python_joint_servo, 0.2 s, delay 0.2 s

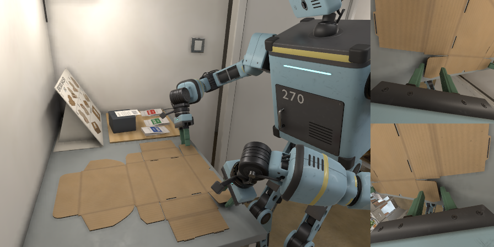R joints 37 62 -28 111 82 -71 40, 414 -304 827, 9 46 -88, -18 -86 -47, 40. L joints 73 26 -62 88 77 -78 38, 490 50 828, -10 -47 -88, -19 -86 48, 40. Torso joints 445. Base. Camera 930 473 1301, -51 -78 -38, -85 53 5
right.servo_j([0.637, 1.079, -0.480, 1.939, 1.436, -1.247, 0.692])
right.gripper.move(0.040)
left.servo_j([1.274, 0.452, -1.082, 1.537, 1.351, -1.356, 0.659])
left.gripper.move(0.040)
torso.move(0.445)
base.move(0.000, 0.000, 0.000)

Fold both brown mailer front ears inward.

right.servo_j([0.681, 1.040, -0.466, 1.979, 1.481, -1.253, 0.742])
left.servo_j([1.279, 0.410, -1.046, 1.558, 1.394, -1.349, 0.696])
